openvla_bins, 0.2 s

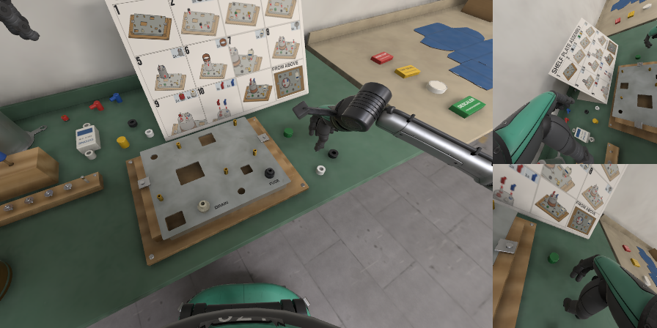R 192 -69 570, 0 58 82, 6 -82 58, 40, tips 15 19 124, 24 74 125, 7 74 125, -10 40 66, -21 39 60. L -347 -154 279, -1 58 82, -31 78 -55, 96, tips 15 12 123, 21 -106 124, 4 -106 125, -13 -107 122, -28 -104 102. Base. Head -2 47. Camera 471, 1 -58 -82

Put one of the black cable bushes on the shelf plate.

144 131 120 128 129 129 107 128 128 128 128 128 128 128 128 128 128 128 128 128 128 128 128 128 128 128 128 128 255 128 128 128 128 128 128 128 128 128 128 128 128 128 128 128 128 128 128 128 128
